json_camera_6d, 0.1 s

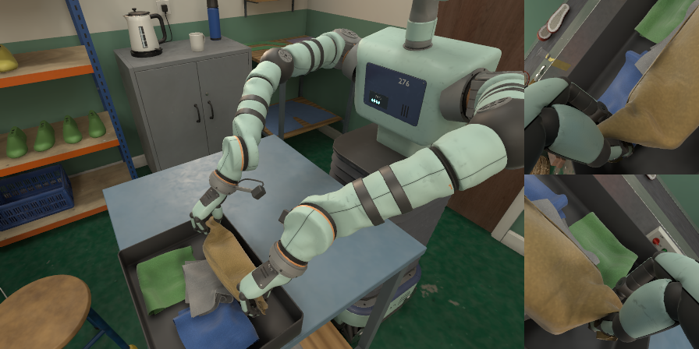R -121 134 674, 1 80 60, -85 32 -42, 0, tips 13 29 105, 18 42 105, 3 40 106. L -10 239 534, 1 80 61, 89 -28 37, 0, tips 13 -29 105, 18 -42 105, 2 -40 107. Base. Camera 576, -1 -80 -60
{"right": {"position": [-0.121, 0.134, 0.674], "rotation": [0.529, 0.510, -0.678, -0.849, 0.324, -0.418], "gripper": 0.000, "thumb": [0.013, 0.029, 0.105], "index": [0.018, 0.042, 0.105], "middle": [0.003, 0.040, 0.106]}, "left": {"position": [-0.010, 0.239, 0.534], "rotation": [-0.463, -0.534, 0.707, 0.886, -0.285, 0.365], "gripper": 0.000, "thumb": [0.013, -0.029, 0.105], "index": [0.018, -0.042, 0.105], "middle": [0.002, -0.040, 0.107]}, "base": [0.000, 0.000, 0.000]}

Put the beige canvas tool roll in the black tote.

{"right": {"position": [-0.121, 0.139, 0.678], "rotation": [0.530, 0.509, -0.678, -0.848, 0.324, -0.418], "gripper": 0.000, "thumb": [0.017, 0.065, 0.085], "index": [0.015, 0.019, 0.092], "middle": [0.004, 0.028, 0.098]}, "left": {"position": [-0.010, 0.243, 0.538], "rotation": [-0.465, -0.533, 0.707, 0.885, -0.285, 0.368], "gripper": 0.000, "thumb": [0.017, -0.065, 0.086], "index": [0.014, -0.019, 0.092], "middle": [0.005, -0.027, 0.098]}, "base": [0.000, 0.000, 0.000]}
